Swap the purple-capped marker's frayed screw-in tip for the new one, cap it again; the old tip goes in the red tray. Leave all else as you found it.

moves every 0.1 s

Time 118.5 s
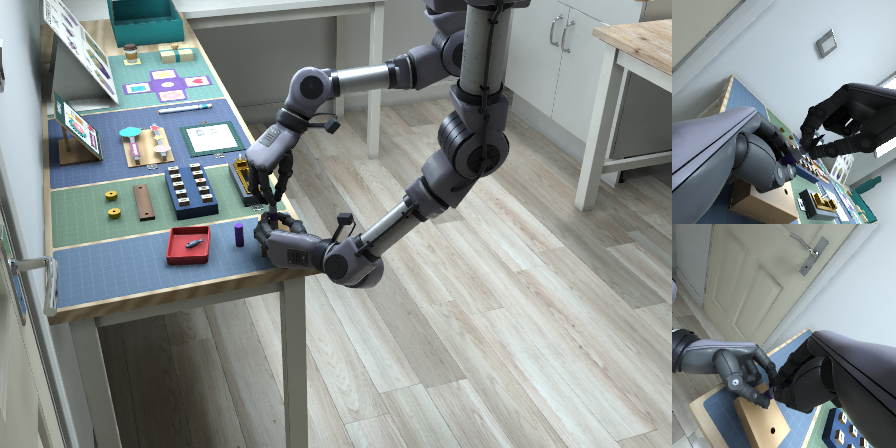C532 R470683565500600500424500435003t512538624i521553625m505558626r488543555l472540551e560626613 L470695565466500594594500534009t515465624i522441625m505441625r488457555l472460551e554631519

hold
hold
hold
R500500500500499500500t502510497i500497499m500494498
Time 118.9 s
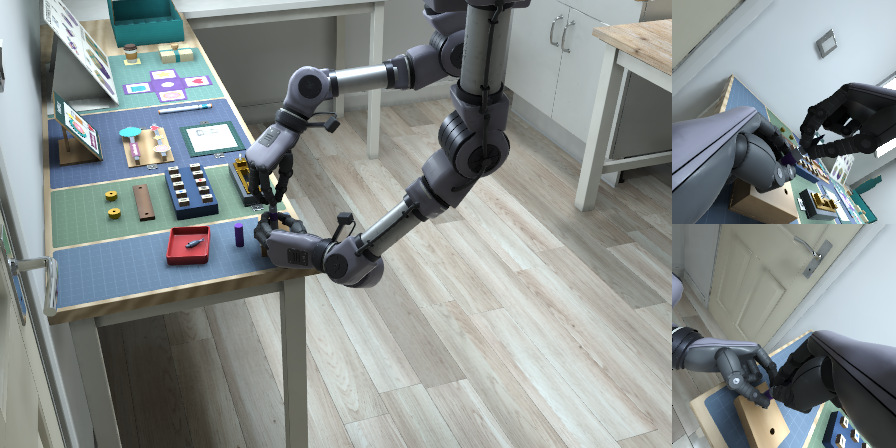C532 R470683565501600499425500434002t515539624i521553625m505558626r488543555l472540551e560626613 L470695565466500594594500534009t515465624i521441625m505441625r488457555l472460551e554631519

Rt498500500i500499500m500499500
R500500500500499500500t498499500i500501500m500501500
R500500500500499500500t498499500i500501500
R500500500500496500500i500502500m500501500
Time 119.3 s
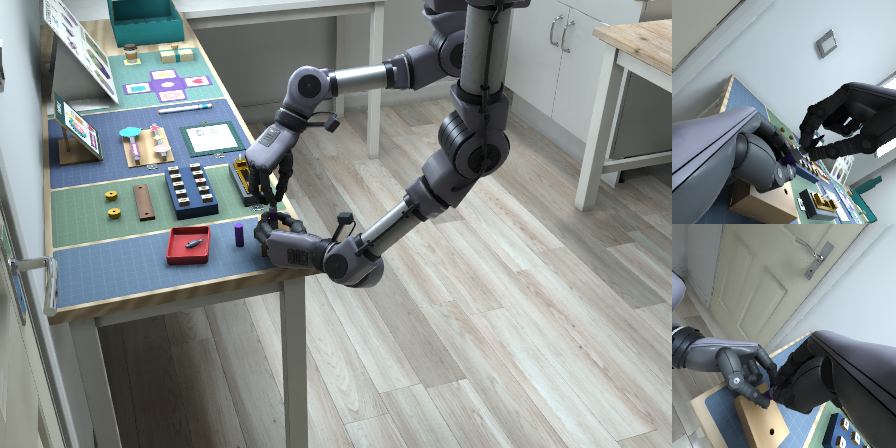C532 R470683565501600499426500433006t514536625i521554625m505560626r488543555l472540551e559626614 L470695565466500594594500534009t515465624i521441625m505441625r488457555l472460551e554631520

R500500501500491500500t499499500i500502500m500501500
R500500501500476500500t500496500i500505500m500505500
R500500502500460500500t501495499i501508499m500504499r500498505l500498504
R499500502500451500500t501497499m500502499r500499505l500499504
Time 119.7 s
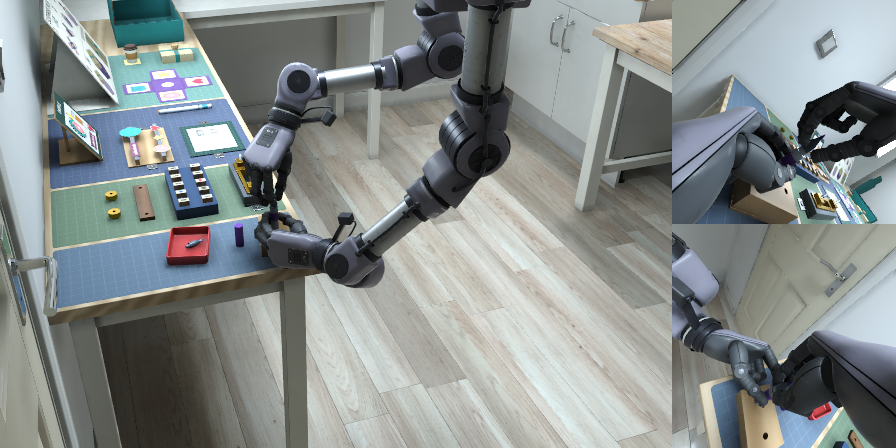C532 R470683565500600500452500412014t514533624i522559625m505563626r488542557l472540552e552629619 L470695565466500594594500534009t514465624i521441625m505441625r488457555l472460551e554631520

R499500502500449500500t501499500i500503500m500499500r500500506l500499504
R499499501500449500500i500500501m500498500r500499506l500499505
R499499502499452499500
R499499501499470499500i500499500r500499503l500499503
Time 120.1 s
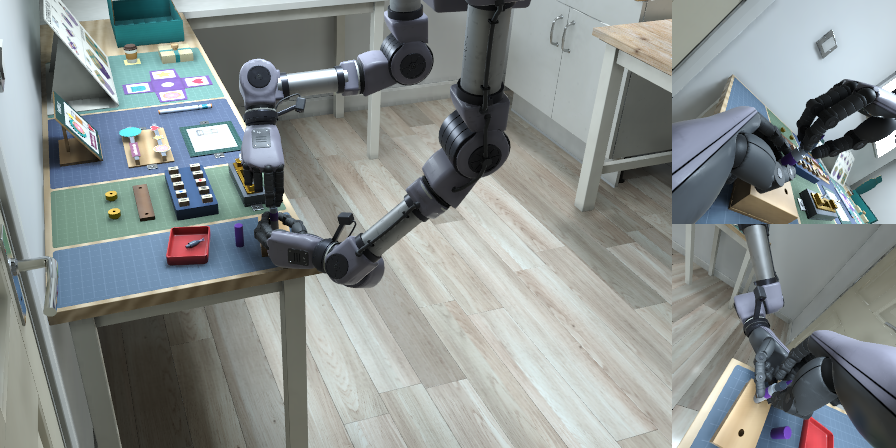C532 R469683566499600500522500403016t515532624i522562626m505562625r489540565l473538558e533632619 L470695565466500594594500534009t514465624i521441625m505441625r488457555l472460551e554631519

R500500500500488499500
Rr500500501l500500501
hold
Rt500498500i500502500m500502500 Lt502481493i499512495m500508496
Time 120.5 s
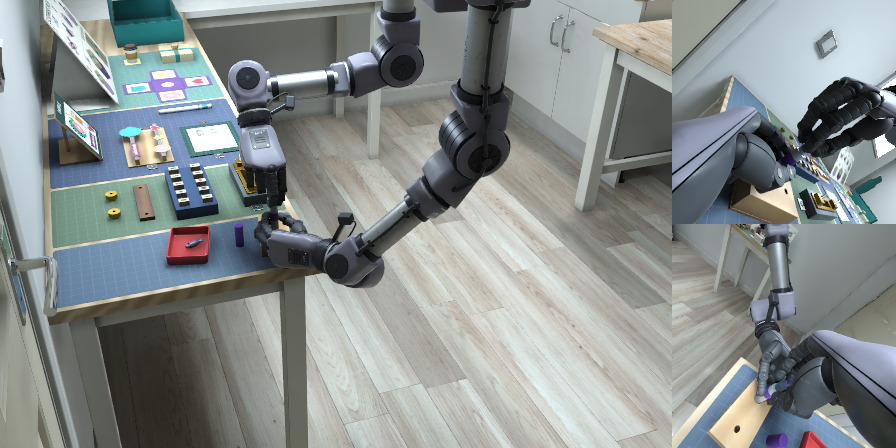C532 R469683566500600500533500405015t515532624i522562625m505562625r489540566l473538559e530633618 L470695565466500594594500534009t514465624i521441625m505441625r488457555l472460551e554631519

Rt500495500i500505500m500505500 Lt501493498i500504499m500503499
Ri500505500m500505500 Lt500501500i500499500m500499500
hold
Li500499500m500499500
